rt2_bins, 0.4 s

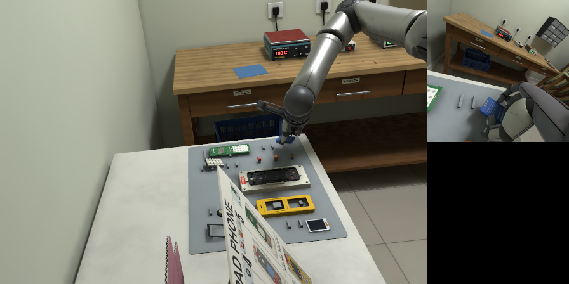R 324 -399 858, 25 -19 -95, -67 -74 -3, 18, tips 14 18 91, 14 60 92, 5 37 57, -9 35 50. Base. Camera 696 491 1418, -16 -85 -50, -97 24 -9

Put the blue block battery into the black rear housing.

0 138 144 132 150 139 47 211 128 128 128 128 128 128 128 128 128 128 128 128 128 128 128
